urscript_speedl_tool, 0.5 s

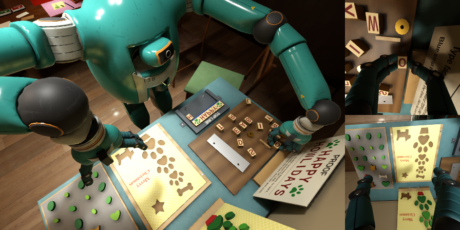R -149 399 118, 0 100 0, 78 0 63, 126, tips 0 -75 146, 12 74 147, -12 74 147. L 404 626 247, 0 100 0, 66 0 -75, 17, tips 0 17 146, 12 -18 147, -12 -17 147. Base. Camera 664, -2 85 53, 100 3 0

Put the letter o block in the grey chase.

speedl(in_tool([0.000, 0.000, 0.000, 0.00, 0.00, 0.00]), a=5) # right
rq_move(0) # right
set_thumb([0.000, 0.000, 0.000]) # right
set_index([0.000, 0.000, 0.000]) # right
set_middle([0.000, 0.000, 0.000]) # right
speedl(in_tool([0.000, 0.000, -0.025, 0.00, 0.00, 0.00]), a=5) # left
rq_move(252) # left
set_thumb([0.000, -0.011, -0.004]) # left
set_index([0.000, 0.010, -0.005]) # left
set_middle([0.000, 0.009, -0.003]) # left
set_base([0.000, 0.000, 0.000])
